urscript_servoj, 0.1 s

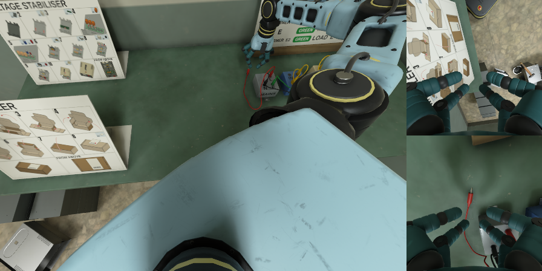R joints 71 87 -91 77 94 -70 124, 386 -590 72, 0 1 -100, -71 -70 0, 33, tips 19 -24 109, 19 24 109, -19 17 131, -19 -17 131. L joints 98 64 -75 98 97 -111 -12, 460 329 326, 0 0 -100, -67 74 0, 32, tips 19 24 109, 19 -24 109, -19 -17 131, -19 17 131. Torso joints 771. Base. Head -40 68. Camera 97 -38 596, 29 -24 -93, -64 -76 0
servoj([1.2389, 1.5206, -1.5922, 1.3370, 1.6479, -1.2278, 2.1672]) # right
rq_move(180) # right
set_thumb([0.019, -0.024, 0.109]) # right
set_index([0.019, 0.024, 0.109]) # right
set_middle([-0.019, 0.017, 0.131]) # right
set_ring([-0.019, -0.017, 0.131]) # right
servoj([1.7030, 1.1237, -1.3111, 1.7139, 1.6882, -1.9367, -0.2162]) # left
rq_move(182) # left
set_thumb([0.019, 0.024, 0.109]) # left
set_index([0.019, -0.024, 0.109]) # left
set_middle([-0.019, -0.017, 0.131]) # left
set_ring([-0.019, 0.017, 0.131]) # left
set_torso([0.771])
set_base([0.000, 0.000, 0.0000])
set_head([-0.7001, 1.1802])

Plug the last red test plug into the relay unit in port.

servoj([1.1906, 1.4338, -1.6118, 1.2371, 1.6692, -1.1553, 2.3227]) # right
rq_move(181) # right
servoj([1.7032, 1.1258, -1.3105, 1.7167, 1.6896, -1.9374, -0.2153]) # left
set_middle([-0.019, -0.016, 0.131]) # left
set_ring([-0.019, 0.016, 0.131]) # left
set_base([0.000, 0.000, -0.0002])
